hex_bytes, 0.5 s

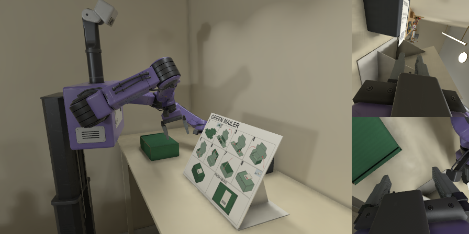R -6 338 1185, 25 97 0, 97 -25 -1, 94. L 216 358 1087, 40 12 -91, 5 -99 -11, 26. Base. Camera 476, -1 21 98, 100 4 0

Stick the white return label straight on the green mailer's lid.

8008008008008008000007FC7F680B7EB80380DB98800800800
